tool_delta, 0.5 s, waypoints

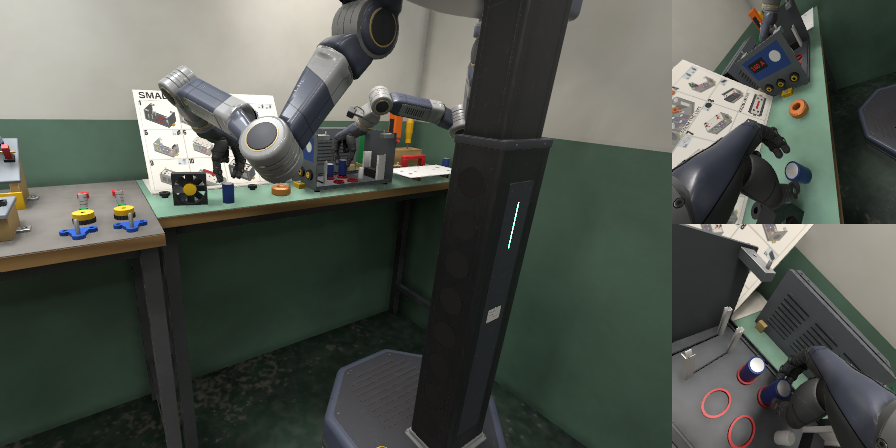R 37 219 1246, -2 100 0, -75 -2 67, 21, tips 16 29 124, 24 66 125, 7 65 125, -10 43 56, -22 41 51. L -266 212 929, 0 100 0, -45 0 -89, 42, tips 15 -19 125, 23 -75 125, 7 -76 125, -10 -40 66, -22 -39 60. Base. Camera 1104, 2 34 94, 100 -5 0

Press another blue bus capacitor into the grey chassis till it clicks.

R499500506500500500486t504530488i497483494m499485493r500499500l501500501 L500500500500500500501t500500500i500500500m500500500r500500500l500500500
